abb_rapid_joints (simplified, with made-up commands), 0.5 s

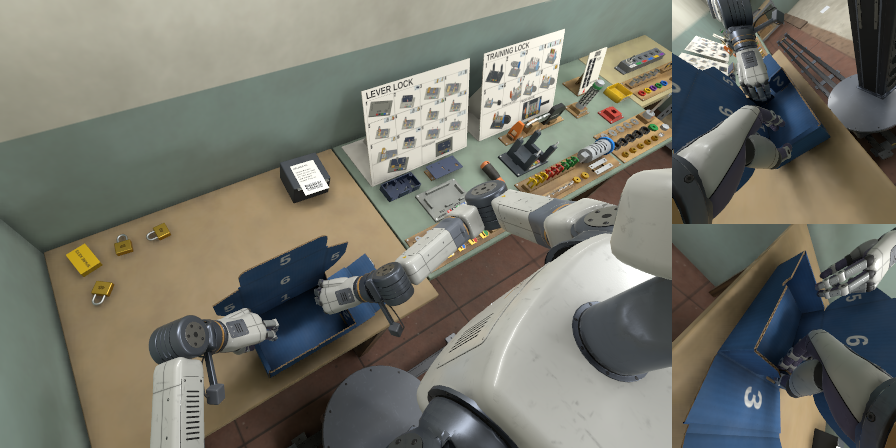R joints 38 29 -91 116 3 -64 17, 382 10 38, 41 -21 -89, 33 94 -7, 0, tips 15 38 124, 19 50 125, 4 50 125, -12 49 120, -27 48 108. L joints 19 52 -34 104 89 -78 -74, 400 235 91, 0 0 -100, 21 98 0, 37, tips 17 -47 122, 21 -99 126, 4 -99 126, -9 -36 101, -21 -38 55. Torso joints 798. Base. Camera 197 306 934, 32 -43 -84, -67 -73 12
T_ROB_R: MoveAbsJ [38.3,28.5,-90.6,115.6,3.0,-63.5,17.0], v10, fine, tool0;
T_ROB_R: g_MoveTo 0.0;
T_ROB_R: Set_thumb [14.5,38.0,123.9];
T_ROB_R: Set_index [19.4,50.5,125.3];
T_ROB_R: Set_middle [4.4,50.3,124.9];
T_ROB_R: Set_ring [-12.2,49.2,119.8];
T_ROB_R: Set_little [-27.4,47.9,108.3];
T_ROB_L: MoveAbsJ [19.0,52.3,-33.8,104.1,88.7,-78.5,-74.5], v10, fine, tool0;
T_ROB_L: g_MoveTo 36.7;
T_ROB_L: Set_thumb [16.5,-46.9,121.6];
T_ROB_L: Set_index [20.7,-98.7,125.7];
T_ROB_L: Set_middle [4.3,-98.6,125.7];
T_ROB_L: Set_ring [-9.2,-35.9,101.3];
T_ROB_L: Set_little [-21.2,-37.9,55.1];
Set_torso [797.8];
Set_base [0.0,0.0,0.0];

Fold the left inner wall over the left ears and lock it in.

T_ROB_R: MoveAbsJ [38.4,28.6,-90.6,115.4,3.1,-63.3,17.0], v10, fine, tool0;
T_ROB_R: g_MoveTo 0.4;
T_ROB_R: Set_thumb [15.1,61.1,113.8];
T_ROB_R: Set_index [18.8,31.6,116.2];
T_ROB_R: Set_middle [4.0,46.7,123.2];
T_ROB_R: Set_ring [-11.9,48.0,119.3];
T_ROB_R: Set_little [-27.3,47.8,108.3];
T_ROB_L: MoveAbsJ [16.7,50.1,-35.4,99.8,86.3,-75.3,-78.2], v100, fine, tool0;
T_ROB_L: g_MoveTo 36.2;
T_ROB_L: Set_thumb [16.8,-47.6,122.1];
T_ROB_L: Set_index [20.6,-98.6,125.7];
T_ROB_L: Set_middle [4.4,-98.8,125.6];
T_ROB_L: Set_ring [-7.9,-24.0,82.5];
T_ROB_L: Set_little [-21.3,-38.2,55.5];
